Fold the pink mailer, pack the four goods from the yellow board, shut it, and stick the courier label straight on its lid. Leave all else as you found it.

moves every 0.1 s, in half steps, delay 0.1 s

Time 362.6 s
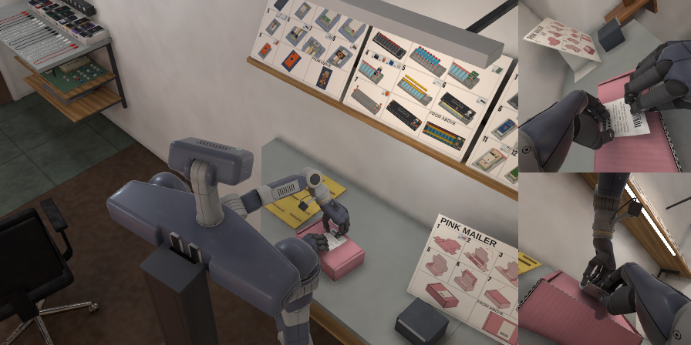C542 R538862551568557546547418532000t515545622i521555625m504557624r488551621l473554609e510842443 L550864565497600502416497554019t515471625i521437625m504437625r488435622l472432609e461817552

Rt500503499i500497499m500499500
R499496498t500499500i500501500m500501500r500501500l500501500 Li500497501m500498501
Rt500498500i500502500m500502500r500502500l500502500 L496510500
R500496500t500501500i499500500m500500499r500501500l500501500 Lm500497501
R500496500t500499500i500501500m500501500r500501500l500501500 Li500496501
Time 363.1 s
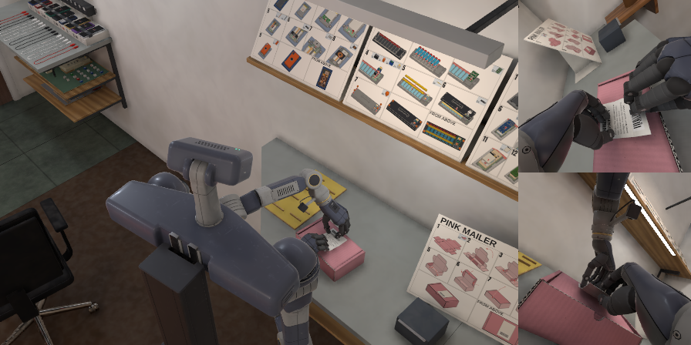C542 R538862551568557546547418532000t515543623i521557625m504557625r488552621l473555609e510842443 L550864565498600502416497554019t515471625i521437625m504437625r488435622l472432609e461817552

R500496500t500497500i500503500m500503500r500503500l500503500 Li501495501m500496501
R499496498t500488501i500507500m500507501r500509500l500508500
R497496497t500485501i500505500m500505501r500510500l500508500 Lm499496502
R490496492t500486501r499509501l500507500 Li500495502
R477496484t499490500i500501500 Li500494502
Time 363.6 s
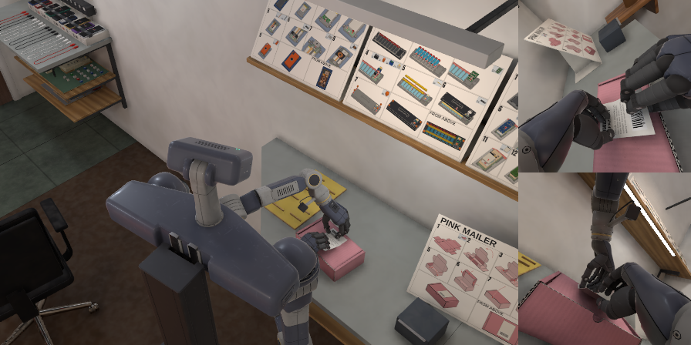C542 R538861551568557546547418532017t516531624i521562625m504563625r488561621l473563609e510842442 L550864565498600501416497554020t515471625i521437625m504436624r488435622l472432609e461817552

R468496479 Lm500496502
R464494479 Lm500496502
R464494479t499497500 Li500493502
R467496480t499498500
R478498486t500502500 Li499492502
